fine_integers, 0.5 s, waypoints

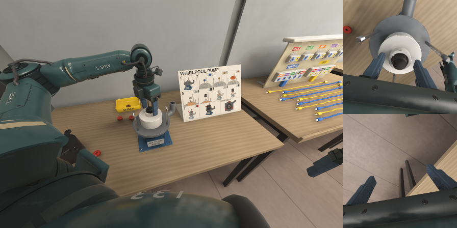R 383 -279 205, 0 0 -100, 0 100 0, 110. L 395 305 200, 0 0 -100, -27 -96 0, 62. Base. Head 29 41. Camera 103 40 507, 66 36 -66, 48 -88 0
38283,-27872,20546,1,-31413,1,11000,39530,30493,19982,31129,-4202,34,6239,0,0,0,4984,7204

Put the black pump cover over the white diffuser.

38274,-27886,20549,-3,-31419,-9,11000,35312,35040,25724,31183,-4086,-25,6639,-7,-4,-1,4931,7204
